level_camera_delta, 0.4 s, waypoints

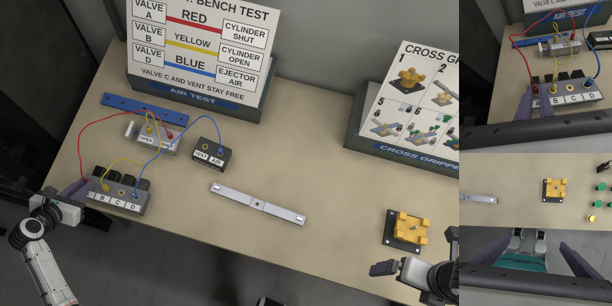R 393 906 19, 0 100 0, 92 0 -39, 128. L -410 1092 299, 20 72 66, 96 0 -29, 15. Base. Camera 2024, 0 94 34, 100 -1 0

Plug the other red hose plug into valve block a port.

R500500500 L500519499500500500485 B500500500
